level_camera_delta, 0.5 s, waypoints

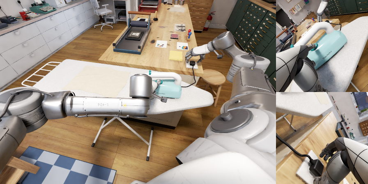R 409 492 784, 9 92 38, -97 0 23, 59, tips 12 13 134, 25 89 135, 6 88 135, -11 90 131. L 69 480 406, 3 100 7, -36 7 -93, 79, tips 11 -2 134, 29 -158 101, 5 -38 78, -10 -36 73. Camera 1413, 0 72 69, 100 0 0

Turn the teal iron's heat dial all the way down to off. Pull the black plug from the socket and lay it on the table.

R500514499500500500499t500500500i500500500m500500500r500500500 L508532489493500503490t500500500i500503504m500500500r500500500
